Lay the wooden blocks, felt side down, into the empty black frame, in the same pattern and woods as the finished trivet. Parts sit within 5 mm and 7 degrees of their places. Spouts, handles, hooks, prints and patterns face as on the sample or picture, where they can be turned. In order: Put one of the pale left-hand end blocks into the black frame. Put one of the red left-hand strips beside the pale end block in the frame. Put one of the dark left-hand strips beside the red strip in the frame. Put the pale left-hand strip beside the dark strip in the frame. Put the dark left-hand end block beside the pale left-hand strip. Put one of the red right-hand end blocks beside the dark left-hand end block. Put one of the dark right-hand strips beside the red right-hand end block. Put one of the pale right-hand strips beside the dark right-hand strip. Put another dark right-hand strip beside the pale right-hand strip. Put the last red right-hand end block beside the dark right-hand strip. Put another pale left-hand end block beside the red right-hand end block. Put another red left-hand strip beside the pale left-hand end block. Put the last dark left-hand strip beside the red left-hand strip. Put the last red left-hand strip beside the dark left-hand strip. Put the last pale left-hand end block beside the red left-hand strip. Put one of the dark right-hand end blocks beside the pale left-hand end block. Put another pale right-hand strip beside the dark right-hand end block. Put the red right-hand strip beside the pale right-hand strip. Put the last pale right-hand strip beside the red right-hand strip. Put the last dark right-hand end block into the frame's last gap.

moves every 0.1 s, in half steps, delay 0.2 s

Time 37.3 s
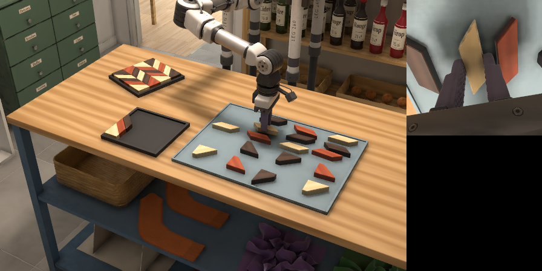C534 R546743615500600500457500410023e484672680

R417468515497520501500
R389484522496526503500
R375494524496528503500
R370500526496530505500
R370500526496530505500
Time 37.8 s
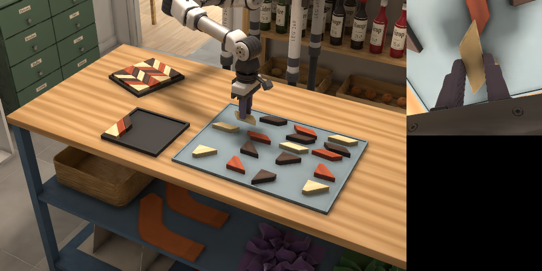C534 R525735620498600497443497418023e474666691

R370500526496532505500
R370500526496530505500e456502572
R368500525497530505500
R367502527497530505500
R369500528497530507500
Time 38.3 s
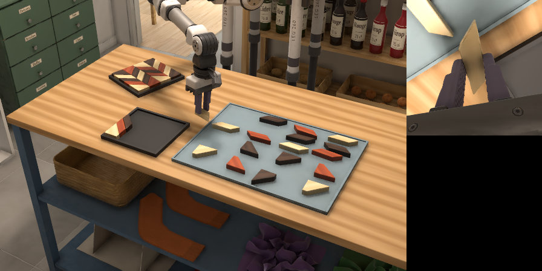C534 R490735627494600494423491437023e460664711

R369500528497530507500
R370504526497530505500
R372510525497530505500
R384516524497528505500
R401520521499524506500
